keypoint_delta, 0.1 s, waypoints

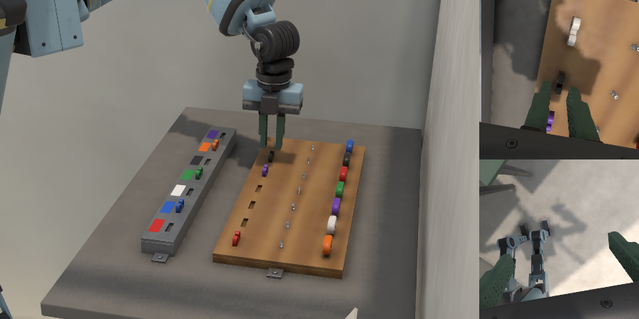R -592 388 813, 0 100 0, -72 0 -70, 110. L 71 664 1439, 0 100 0, 98 0 -21, 20. Base. Camera 720, 1 44 90, 100 -1 0

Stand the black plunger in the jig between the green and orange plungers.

R500500500 L500503500501499499501499499 B500500500
